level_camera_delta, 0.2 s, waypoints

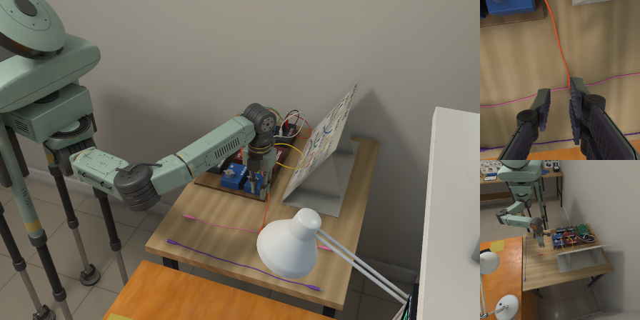R 57 917 1036, 2 100 -1, 88 -3 -48, 21. Base. Camera 1059, 0 61 79, 100 0 0

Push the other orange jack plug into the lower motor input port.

R511579467501478502500 B500500500
